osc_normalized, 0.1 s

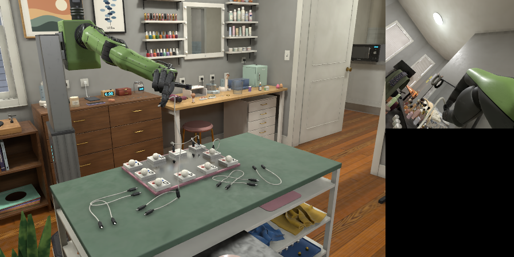R 77 -955 1241, -47 -65 -59, -21 -57 79, 1, tips 14 35 124, 16 58 125, 6 44 66, -10 42 58. Base. Camera -273 -1735 1415, 47 83 -29, 87 -50 -2

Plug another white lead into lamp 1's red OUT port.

[0.000, 0.000, 0.000, 0.000, 0.000, 0.000, 1.00, 0.000, 0.000, 0.000, 0.000, 0.000, 0.000, 0.000, 0.000, 0.000, 0.000, 0.000, 0.000, 0.173, 0.001, 0.015]
